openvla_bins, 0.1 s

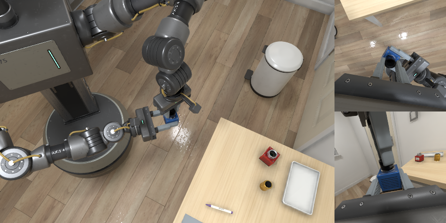R 18 20 916, 96 -25 14, 28 86 -42, 45. L 13 -1 870, -2 44 90, -81 52 -27, 29. Camera 930, 1 -44 -90

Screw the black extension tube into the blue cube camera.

128 128 128 128 128 128 81 127 128 128 127 148 164 0
